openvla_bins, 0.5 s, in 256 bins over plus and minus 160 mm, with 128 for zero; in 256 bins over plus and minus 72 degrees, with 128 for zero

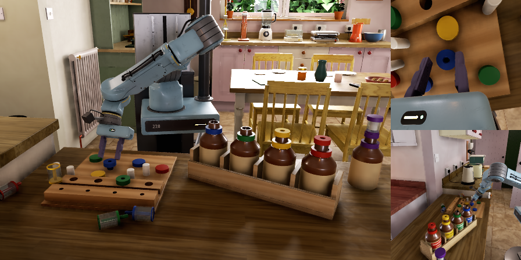R -274 71 980, -14 96 -23, -97 -9 22, 42. Base. Camera 464, 1 -94 -35

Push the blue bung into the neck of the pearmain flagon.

129 141 134 128 128 128 74 128 128 128
